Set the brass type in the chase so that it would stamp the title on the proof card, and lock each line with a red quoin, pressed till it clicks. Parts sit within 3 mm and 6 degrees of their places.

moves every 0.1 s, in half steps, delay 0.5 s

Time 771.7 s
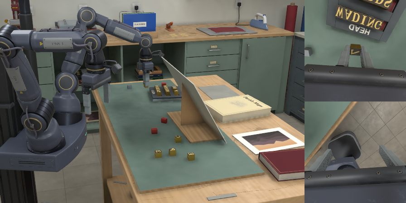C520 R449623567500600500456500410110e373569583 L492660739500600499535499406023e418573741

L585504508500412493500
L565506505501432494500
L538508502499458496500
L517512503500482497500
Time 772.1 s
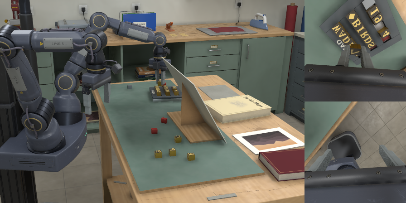C520 R450623567500600500456500410110e373569583 L512659739504600497586496450023e432578738

L504512502
L498512501500498500500
hold
L498502501
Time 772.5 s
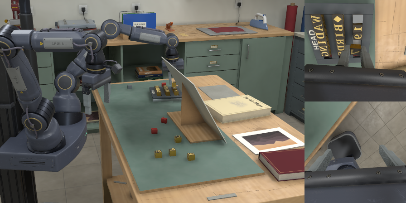C520 R450624567500600500456500410110e373568583 L528660740508600501600492505023e446586733

hold
hold
L497506500
L497516500502502499500
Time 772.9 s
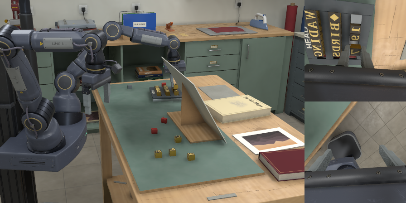C520 R449623567500600500456500410110e373568583 L530663740509600501599491510023e448587732

L497520500
L497516500
L496510501
L493508500
L494506499499500506500
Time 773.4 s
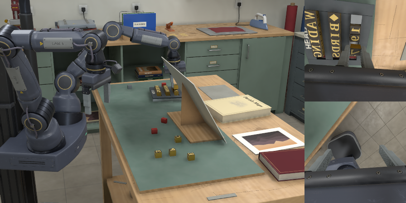C520 R450623567500600500456500410110e373568583 L530663740509600501599491510023e449588732

L497506500499500508500
L500508500499500513500
L500506500498500511500
hold
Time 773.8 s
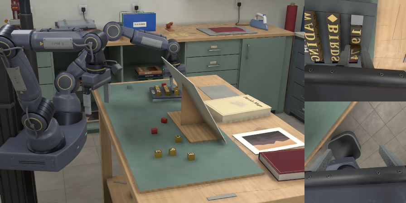C520 R450623567500600500456500410110e373568583 L530667740509600502599491509023e449588732

L497500500500500503500
L497498500
hold
L497498500500500500510
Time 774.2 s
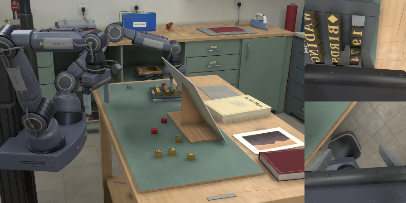C520 R450623567500600500456500410110e373568583 L529669740504600501600496509023e452591732

L497498500500500500508
hold
hold
hold
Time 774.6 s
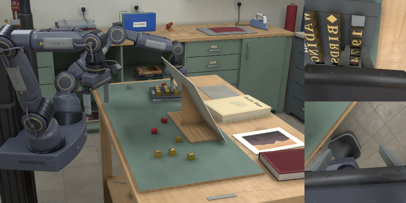C520 R450623567500600500456500410110e373568583 L529670740500600501600500509023e454592732

hold
L500496500
L500486500
L498474501499500498509
L492462503
